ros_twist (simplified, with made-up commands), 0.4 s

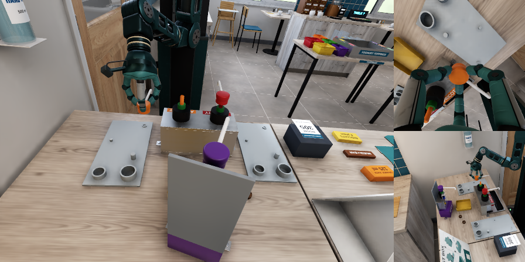R 351 -149 171, 0 -1 -100, -100 -6 0, 33, tips 0 -25 151, 21 12 152, -22 13 151. Base. Camera 898 -80 505, -77 15 -62, 12 99 10

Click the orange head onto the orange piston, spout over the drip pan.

twist: {linear: {x: 0.013, y: 0.168, z: 0.148}, angular: {x: 0.01, y: 0.00, z: 0.03}}
gripper: {position: 0.018}
thumb: {thumb_x: 0.000, thumb_y: 0.000, thumb_z: 0.000}
index: {index_x: 0.000, index_y: 0.000, index_z: 0.000}
middle: {middle_x: 0.000, middle_y: 0.000, middle_z: 0.000}
cmd_vel: {linear: {x: 0.000, y: 0.000}, angular: {z: 0.000}}
